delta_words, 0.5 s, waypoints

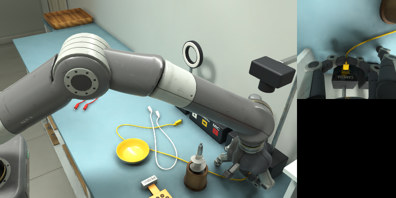R 303 660 535, 22 96 19, -58 -3 81, 0, tips 0 -14 157, 30 96 176, 0 10 159, -30 108 170. Base. Camera 689, 0 57 82, 100 0 0

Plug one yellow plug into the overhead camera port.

R right 5 down 3 away 3 close 1t500507497m500489494r500500500 B500500500
